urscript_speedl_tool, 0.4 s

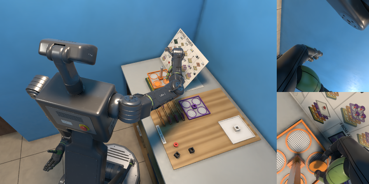R 208 951 920, -48 82 -31, 70 57 43, 11, tips 15 28 124, 15 64 125, 6 43 66, -10 41 59, -22 40 54. L -579 1153 402, -33 -75 -57, 8 -62 78, 96, tips 15 12 123, 21 -106 124, 4 -106 125, -13 -107 122, -28 -104 102. Base. Camera 1854, -1 77 64, 100 1 0

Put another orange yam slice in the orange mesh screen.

speedl(in_tool([-0.022, -0.011, -0.054, -0.05, -0.02, -0.10]), a=5) # right
rq_move(227) # right
set_thumb([0.000, 0.003, 0.000]) # right
set_index([0.001, -0.003, -0.001]) # right
set_middle([0.000, 0.000, 0.014]) # right
set_ring([0.000, 0.000, 0.007]) # right
set_little([0.001, -0.004, 0.006]) # right
speedl(in_tool([0.000, 0.000, 0.000, 0.00, 0.00, 0.00]), a=5) # left
rq_move(0) # left
set_thumb([0.000, 0.000, 0.000]) # left
set_index([0.000, 0.000, 0.000]) # left
set_middle([0.000, 0.000, 0.000]) # left
set_ring([0.000, 0.000, 0.000]) # left
set_little([0.000, 0.000, 0.000]) # left
set_base([0.000, 0.000, 0.000])
